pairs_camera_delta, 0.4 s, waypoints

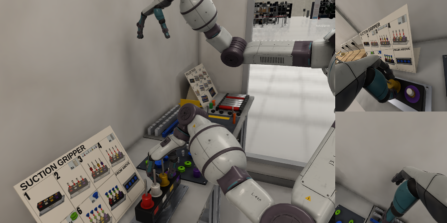R -67 -358 1177, 4 93 36, -91 -12 40, 119, tips 21 -14 152, 30 130 154, 6 130 155. L -16 238 939, 5 93 37, 94 -17 29, 28, tips 21 -32 153, 33 -84 154, 9 -79 155. Base. Camera 670, -4 -93 -36

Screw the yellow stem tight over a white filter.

R: position x=+0 y=+0 z=-1 | L: position x=-1 y=+0 z=-1 rotation rx=+0.2 ry=+15.8 rz=+6.5 grip=-21 thumb thumb_x=+2 thumb_y=-29 thumb_z=-9 index index_x=-1 index_y=+14 index_z=-3 middle middle_x=-1 middle_y=+12 middle_z=-5 | base forward=+0 left=+0 turn_left=+0.0
